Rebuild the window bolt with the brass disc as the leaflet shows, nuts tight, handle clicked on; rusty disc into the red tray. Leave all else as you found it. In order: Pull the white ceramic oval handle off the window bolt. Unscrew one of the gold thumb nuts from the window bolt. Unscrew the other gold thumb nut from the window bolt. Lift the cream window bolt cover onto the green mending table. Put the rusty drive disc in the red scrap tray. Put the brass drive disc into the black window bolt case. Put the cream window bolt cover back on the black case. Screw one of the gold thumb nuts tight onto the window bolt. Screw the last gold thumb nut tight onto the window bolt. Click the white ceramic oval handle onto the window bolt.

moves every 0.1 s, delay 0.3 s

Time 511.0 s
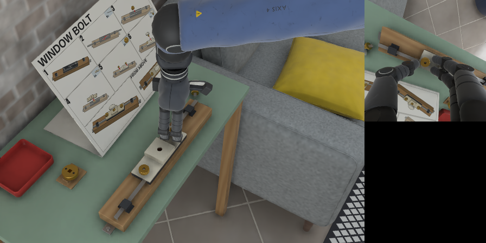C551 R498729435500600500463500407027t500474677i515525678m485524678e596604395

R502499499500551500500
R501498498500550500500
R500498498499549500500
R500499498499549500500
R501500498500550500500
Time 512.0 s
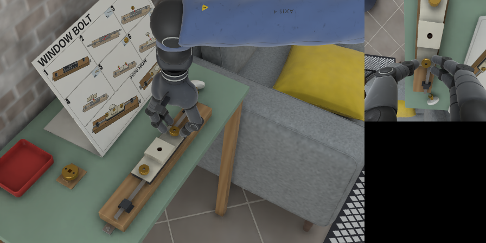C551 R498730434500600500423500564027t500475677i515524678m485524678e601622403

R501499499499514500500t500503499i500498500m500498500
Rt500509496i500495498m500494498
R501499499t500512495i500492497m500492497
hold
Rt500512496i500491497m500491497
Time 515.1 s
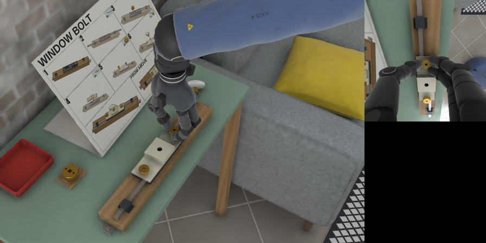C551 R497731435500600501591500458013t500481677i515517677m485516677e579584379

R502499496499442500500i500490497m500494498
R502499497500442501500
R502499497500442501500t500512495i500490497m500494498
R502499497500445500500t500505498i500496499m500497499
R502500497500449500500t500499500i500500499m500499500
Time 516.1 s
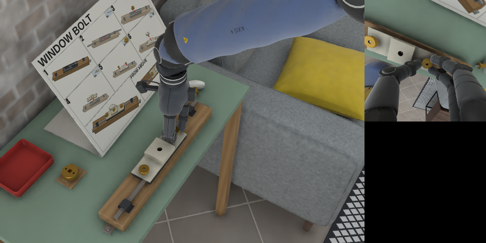C551 R498731434500600500518500598017t500480676i515522678m485519678e560574362

R500493499500550500500t500497500i500501500m500503500
R500494499500555500500
R500495500500557500500
R500497500500557499500
R500498500500556499500
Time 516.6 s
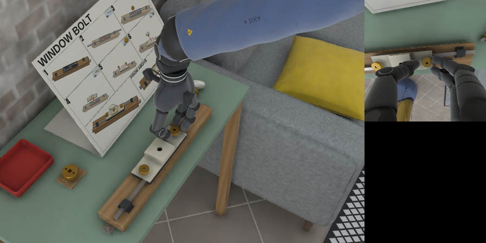C551 R497729434499600500580501560028t500474676i515525678m485525678e574578373

R500498499500555500500
R500498499500555500500
R501498500500555500500
R501498500499553500500
R501499499499549500500
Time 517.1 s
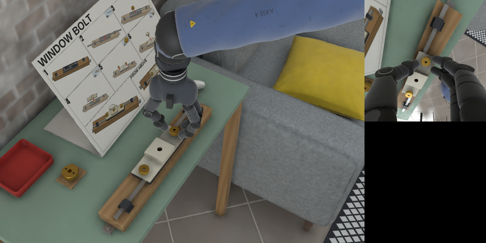C551 R497729434499600500592501462028t500474676i515525678m485525678e585588383

R501499499500545499500e501515510
R501498500500545499500
R501497499500548499500e503516510
R502499499500550500500
R502499499500551500500
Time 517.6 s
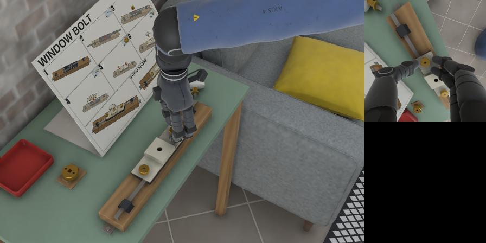C551 R497729435500600500527500404028t500474676i515525678m485525678e591596390

R502498499499552500500
R501498498500552500500
R501498498500552499500
R501498498500551499500
R501498498499551500500
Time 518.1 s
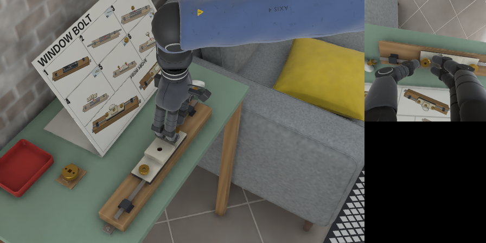C551 R498729435500600500438500422028t500474676i515525678m485525678e597607396

R501499499500550500500
R501499499500550500500
R500498498500550500500
R501499498500550500500
R500500498500550500500
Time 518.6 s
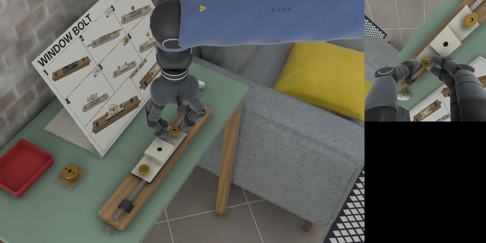C551 R498729434500600500400500504028t500474676i515525678m485525678e599615400

R500502498499550500500t500505500i500496500m500496500
R500503498499550500500
R501504498500548500500t500505500i500496500m500496500
R500502499500533500500t500505500i500496500m500496500
R501500499500514500500i500496500m500496500
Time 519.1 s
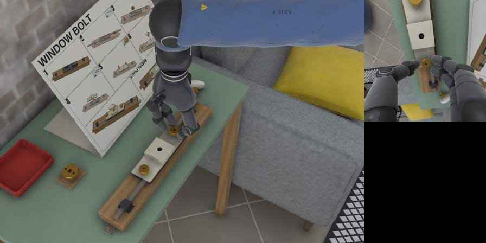C551 R498731434500600499443501582022t500478676i515522678m485522678e601623403

Rt500501500i500499500m500499500
Rt500506498i500497499m500496499
Rt500510495i500493497m500492497
Rt500513494i500491496m500490496
Rt500512495
Rt500512495i500491497m500491497
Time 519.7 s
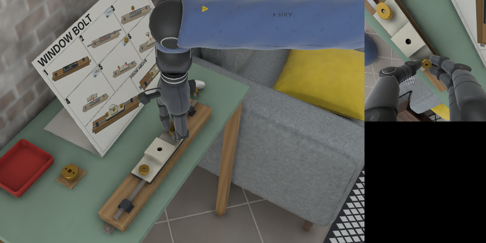C551 R498732434500600499469501595014t500482676i515519677m485519677e601625404

Rt500509497i500493498m500493498
R500498500t500508497i500494498m500494498
hold
Rt500510497
Rt500511496i500493498m500493498
Rt500513495i500492497m500491497
R500498499501493500500i500491497e497495498
R501498499501474500500
R501498499500457500500e495487495
R501498500500450501500
R500498500500449501500
R500498500501449500500
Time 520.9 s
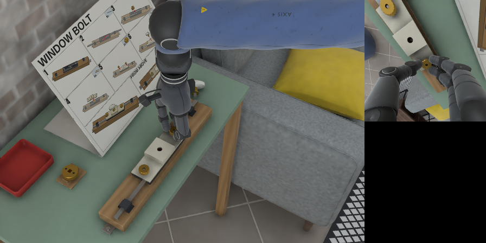C551 R498732434501600500447500585014t500482676i515518677m485518677e600621403

R500498499501449500500
R500498499500449500500
R500498499500449500500
R499498499500449501500
R499498498500449501500e490483491
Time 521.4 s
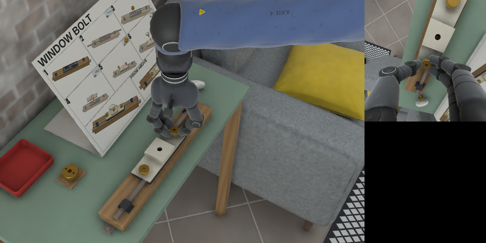C551 R498732435501600500400501507014t500481676i515518677m485518677e598613399

R499498498500448501500
R499498498501447500500
R499498497501447501500
R499498497500447501500
R499498497500447500500i500493498
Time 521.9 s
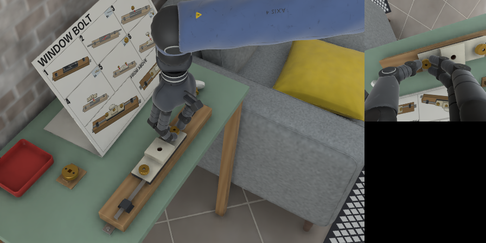C551 R498732435501600500436500423014t500481676i515517677m485517677e593603394

R499498497500447500500
R499498496500446500500
R500499496500445501500e482483485
R500499496500445501500
R500498496500445501500
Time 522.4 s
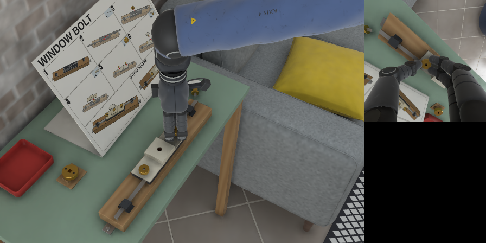C551 R497731435501600500528500404014t500481676i515517677m485517677e586592386

R500499496500445500500
R501499496500444500500
R501499496500444500500
R501499496500443501500
R502499497500443501500
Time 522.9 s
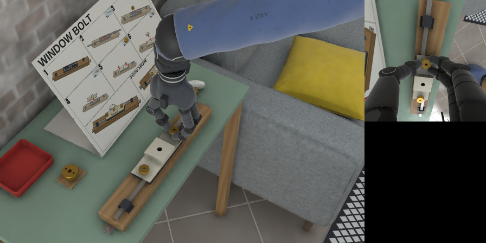C551 R497731435500600500596500473013t500481676i515518678m485517677e576582376

R502499497500443500500
R502499497500443500500t500510496i500493498m500495498
R502499497500445500500t500503499i500498499m500498499
R502499498500449501500t500499500i500501500m500501500e481500491
R502500499500464501500t500497500i500502500m500501500e494504502
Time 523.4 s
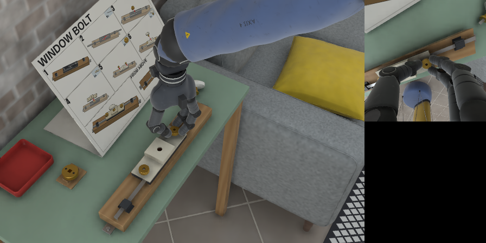C551 R497731434500600500572500570013t500482676i515518678m485518677e563575366

R501499499500487500500t500496500i500503500m500502500e505508510
R500497499500512500500t500496500i500503500m500503500e517511519
R499494499500533500500i500503500m500503500
R500493499500545500500i500501500m500503500
R500493499500551500500t500498500i500501500m500501500
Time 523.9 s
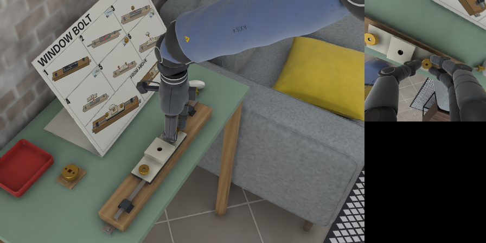C551 R498731434500600500521500598020t500478676i515522678m485520677e563575365

R500494499500555500500m500501500
R500496500500557500500
R500498500500557500500t500499500
R500498500500556500500
R501498500499556499500m500501500
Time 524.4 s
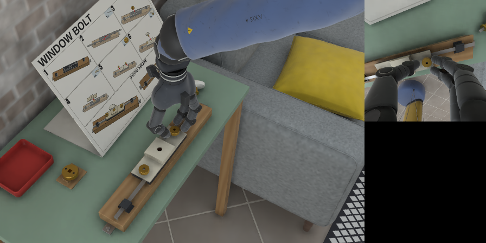C551 R497729434499600500589501546026t500475676i515524678m485523678e576580375

R501498500499555499500
R500498499500554500500
R501498499500552500500
R502498500500547499500
R501498499500544499500e501515510
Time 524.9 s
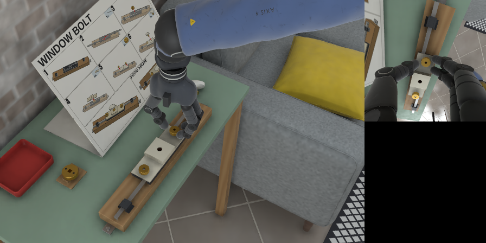C551 R497729435500600500585500447027t500474676i515524678m485524678e587590385

R500498499500545499500
R501498499500549500500
R502499499500551500500
R502499499500552500500
R501498498500552500500
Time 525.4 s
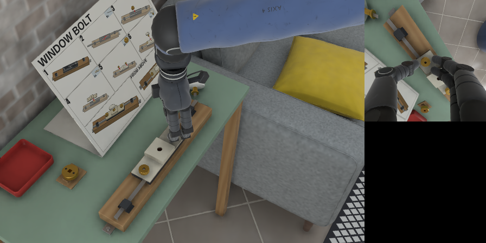C551 R497729435500600500514500401027t500474676i515524678m485524678e592599391

R501498498500552500500
R502498499499552500500
R502498499499552500500
R501498498499551499500
R501499498500550499500
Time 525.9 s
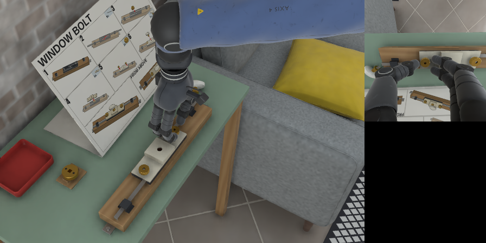C551 R498729435500600500427500432027t500474676i515524678m485525678e598610398

R501499498500550500500
R501498498500550500500
R500499498500550500500
R500501498500550500500
R500503498500549500500t500504500i500495500m500496500
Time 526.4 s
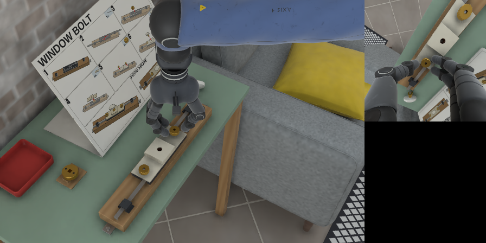C551 R498729434500600500402500519027t500474676i515524678m485525678e600618401

R500504498499550500500
R500503499500546500500t500504500i500495500
R501501499500527500500t500504500i500495500m500496500
R501499498500509500500t500504500m500496500
Rt500499500i500499500m500496500
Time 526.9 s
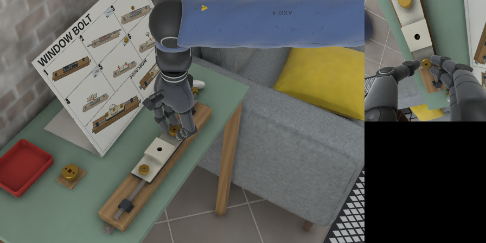C551 R498731434500600499455501589020t500478676i515520678m485521678e601625404

Rt500502499i500497499m500498499
Rt500508497i500493497m500495498
Rt500513495i500489496m500492497
R501498499500496500500t500509497i500492497m500494498e497498499
R501498499500478500500t500507498e496489496
R501498499500459500500
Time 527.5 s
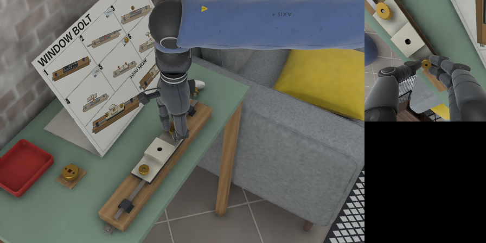C551 R498732434500600500469500595014t500481676i515518678m485519678e601625404

R501498500501450501500t500508497m500494498
R501498500500449501500t500510496i500492497m500493497
R501498500500449500500t500512495i500492497m500492497
R500498500501450500500
R500498499501450500500
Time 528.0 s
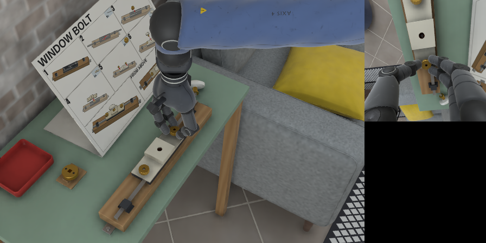C551 R498732434500600499416500554014t500481676i515516677m485518677e600619402

R500498499500449500500
R500498499500449500500
R500498499500449501500
R499498499500448501500e490483490
R499498499500447501500
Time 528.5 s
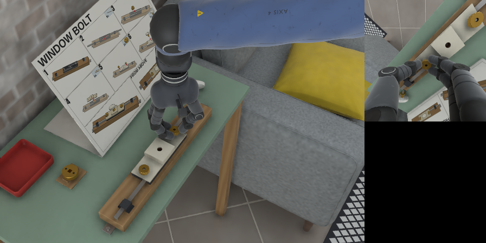C551 R498732435501600500406501465013t500481676i515516677m485518677e596610398

R499498498501447500500
R499498498501447500500
R499498498500447501500
R499498497500447501500
R499498497500447501500
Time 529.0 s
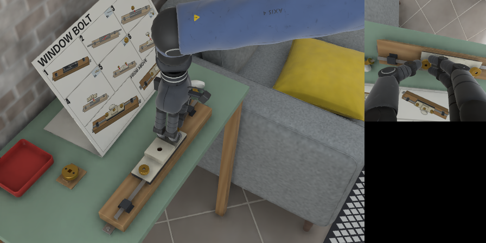C551 R498732435501600500475501403013t500480676i515515677m485517677e591599391

R499498497500445500500
R499498496500445500500e478483484
R499498496500445501500e479483483
R499498496500445501500e479485484
R500499496500444501500
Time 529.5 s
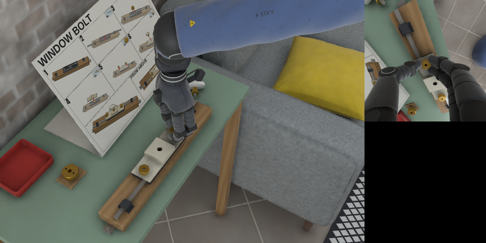C551 R497731435501600500568500427013t500480676i515515677m485517677e583588383

R500499495500444501500
R501499495500444500500
R501499496500443500500
R501499496500442501500
R502499496500442501500t500510496i500493498m500493498
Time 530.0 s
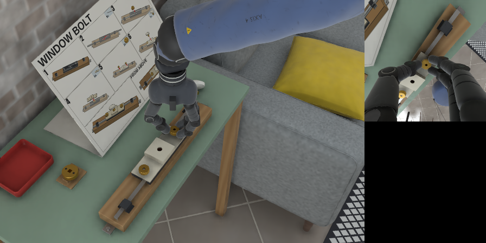C551 R497731435500600500598500520013t500481676i515516677m485518677e572579373

R502499497500445500500t500504499i500497499m500497499
R502499497500449500500t500499500i500500499m500499500e478500489
R502499497500460500500t500498500i500501500m500501500e491503499
R502499498500482501500t500496500i500502500m500503500
R501498499499507501500t500496500i500502500e515510518
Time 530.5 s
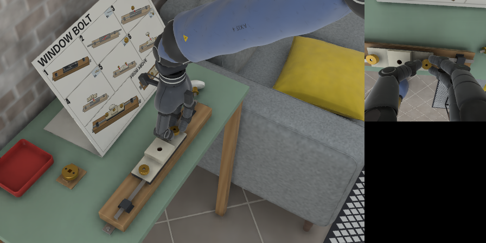C551 R497731434500600500534500594015t500481676i515518677m485519677e559574362

R500495499499529500500m500503500e524513523
R500493499500543500500t500499500m500501500e524514523
R499493499500550500500
R499494499500554499500
R500496500500556499500i500502500
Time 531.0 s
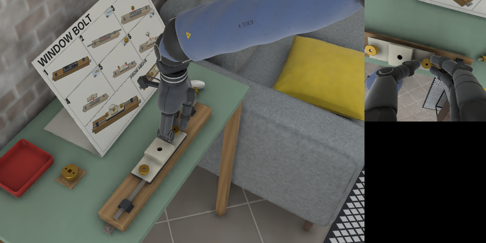C551 R497730434499600500552501585023t500476676i515521678m485522677e569576369

R500497500500557500500t500499500m500501500
R501498500500557500500i500503500
R501498500500555499500m500502500
R500498499500555499500t500499501
R500498499500554500500
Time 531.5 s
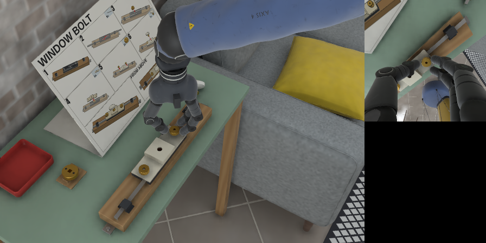C551 R497729434499600500600501500025t500475676i515523678m485523677e581584379

R501498499500552500500
R502498500500548499500m500500501
R501498500500545499500e501515510
R501499500500544500500e501513508
R501499499500547500500
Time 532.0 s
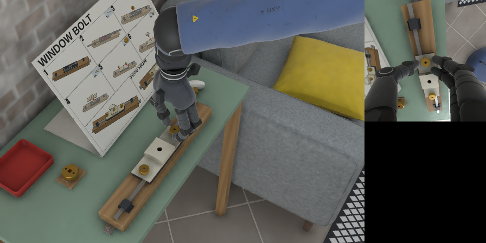C551 R497729435500600500556500417027t500474677i515524678m485524678e589594388

R502498499500551500500
R501498499500552500500
R501498498499552500500
R501498498499552500500
R502498498500552500500
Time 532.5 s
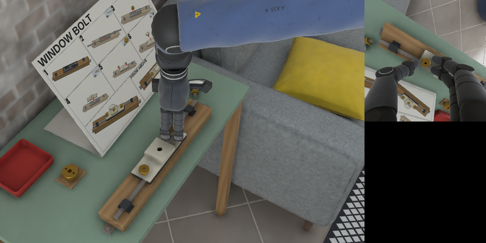C551 R498729435500600500471500404027t500474677i515524678m485524678e594602393

R501498498500551499500
R501498498499550499500
R501499499500550500500
R501499499500550500500
R501498498500550500500
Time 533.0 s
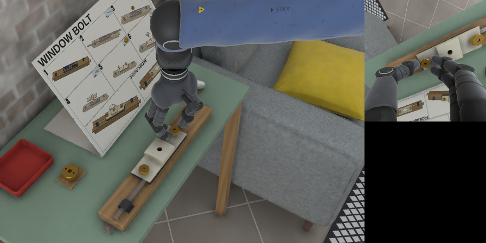C551 R498729434500600500405500468027t500474677i515524678m485524678e598612399

R501499498500549500500
R500501497500550500500
R500502498499550500500t500506500i500496501m500494500
R500503498499550500500
R501504499500547500500t500506499i500495500m500494499
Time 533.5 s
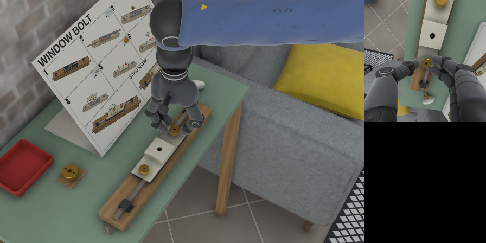C551 R498730434500600500417500556027t500474677i515524678m485524678e600620402

R500502499500531500500t500504500i500494500m500499500
Rt500505498i500497498m500496498
R500499499500502500500t500510496i500494497m500492497
Rt500512495i500493497m500491497
Rt500510496i500495498
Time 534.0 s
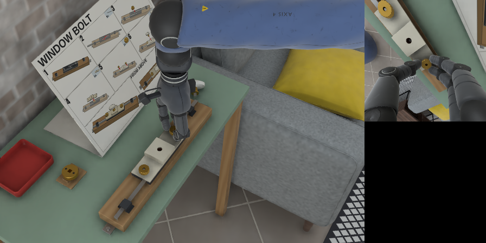C551 R498731434500600499468501595016t500480677i515519678m485519678e601625404

Rt500511495i500494498
R500498499501497500500t500513495i500493498m500491497
R501498499501481501500t500512495e496491497
R501498499500462501500
R501497500500452500500
R500498500500450500500
R500498499500450500500
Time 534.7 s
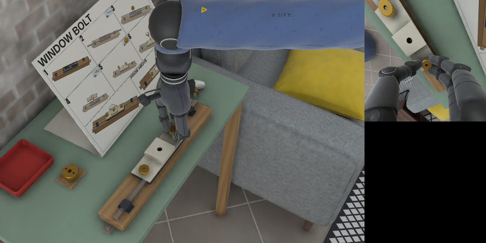C551 R498732434500600500451500587014t500481676i515518677m485517678e600621403

R500497499500450501500
R500498499501450501500
R500498499501449501500
R499498499500448500500
R499498499500447500500
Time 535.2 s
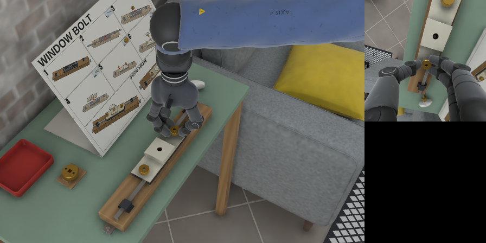C551 R498732435500600499401500515014t500481676i515517677m485517677e598614400

R499498498501447500500
R499498498501448501500
R499498498500447500500i500495498m500493497
R500498498500447500500
R499498497500447500500e484481487
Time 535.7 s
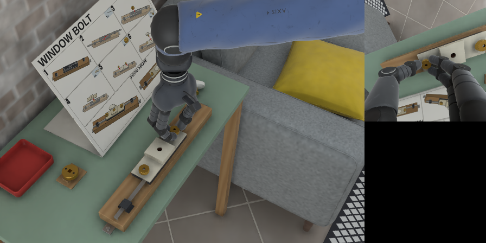C551 R498732435501600500430501428014t500480676i515517677m485516677e594604395

R500498497500446501500
R499498497500445501500
R500498496500445500500
R500498496500445500500
R500498496500445501500
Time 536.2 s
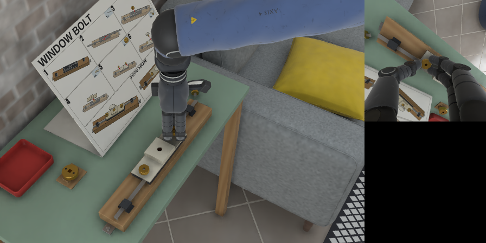C551 R497732435500600500520500402014t500480676i515517677m485516677e587593387

R501498496500445501500
R501499496500444501500
R501498497500445500500m500495498
R501498497500452500500e490498495
R501498497500460501500e505509509
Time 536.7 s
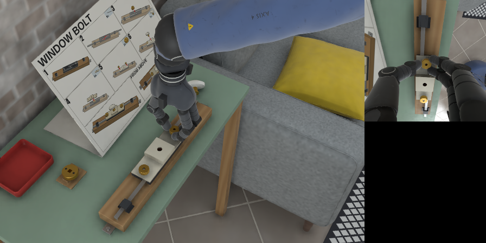C551 R497731435500600500593500464013t500481676i515518677m485516677e578583378

R502498498500464501500e509512512
R502497498500467500500e506510510
R501493498500480500500
R500488499500493500500
R498481500500497500500e498499499
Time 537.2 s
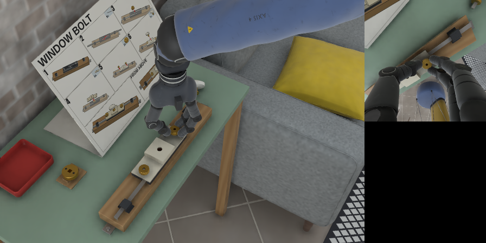C551 R497731434500600500591500542013t500482676i515519677m485517677e579583378

R493479504500494500500t500507498i500494498m500495499e497504503
R479486513500484500500e480511503
R467498521500474500500e458516500
R463514522501472500500t500508497e448521499
R470526518501476500500t500509496i500493498m500493498e455526503
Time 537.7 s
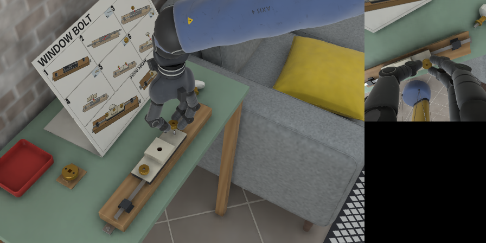C551 R495724436499600500581501559014t500482676i515519678m485518677e577583378

R484534510501485501500t500510496i500492498
R496534504t500511496i500491497m500492497
R502527500
R501517498t500507497i500494498m500494498
R500508498t500502499i500498499m500498499
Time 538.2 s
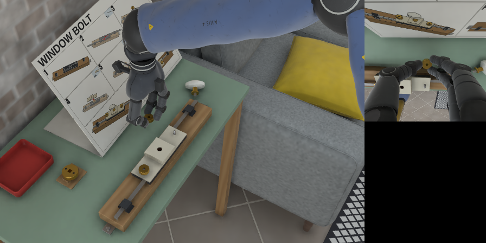C551 R480736445501600499552500585013t500482676i515519678m485517678e559593379

Rt500499500i500501500m500501500
R502498499500500500500t500498500i500502500m500503500
Rt500497500i500504500m500504500
Rt500496500i500505500m500505500
Rt500494500i500506500m500506500
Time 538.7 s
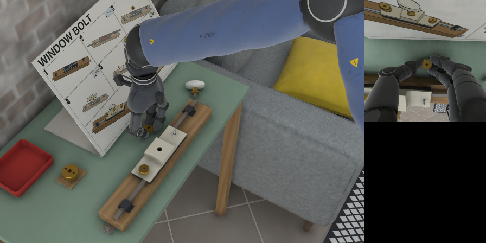C551 R480743445500600500552500585016t500480676i515520678m485518678e558596381

Ri500504500
hold
hold
hold
hold
